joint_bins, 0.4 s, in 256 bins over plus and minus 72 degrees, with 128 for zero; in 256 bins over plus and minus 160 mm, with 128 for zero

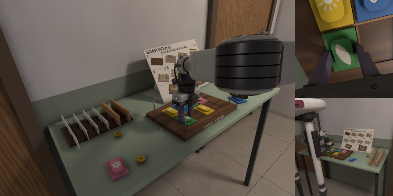R joints -86 100 102 127 89 74 -39, 591 154 38, 1 -1 -100, -2 -100 1, 44. Torso joints 640. Base. Camera 169 652 445, 73 -53 -44, -61 -79 -7

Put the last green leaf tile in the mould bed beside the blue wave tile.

127 130 125 128 125 129 129 101 128 128 128 128
